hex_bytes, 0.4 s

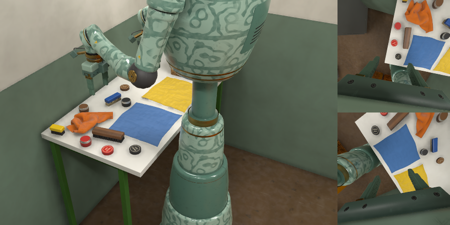R -81 736 1442, 1 100 0, -72 0 69, 76. L -276 737 1238, 0 100 0, 47 0 88, 76. Base. Camera 1075, 0 57 82, 100 0 0

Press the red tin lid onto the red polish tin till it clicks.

8048029EB8008008004F28057FD9EA8008008004F2800800800
